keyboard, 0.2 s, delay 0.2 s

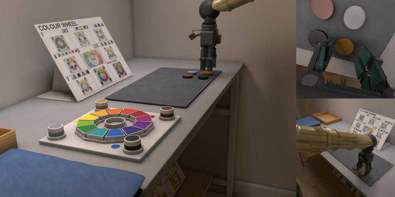R 251 291 1388, 0 100 -1, 40 1 92, 56. Camera 343, -1 30 95, 100 3 0

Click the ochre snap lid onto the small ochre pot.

-
